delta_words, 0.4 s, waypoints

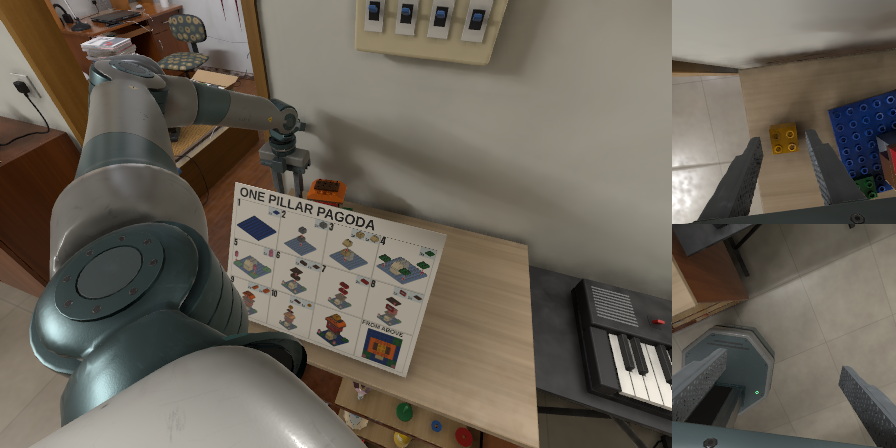R 479 364 -85, 0 100 0, 61 0 -79, 128. L -138 629 740, 0 100 0, 94 0 -33, 50. Base. Head 52 45. Camera 1468, 0 71 71, 100 0 0

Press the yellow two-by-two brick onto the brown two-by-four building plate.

R right 0 tipaway 0 L down 19 B500500500 E500500
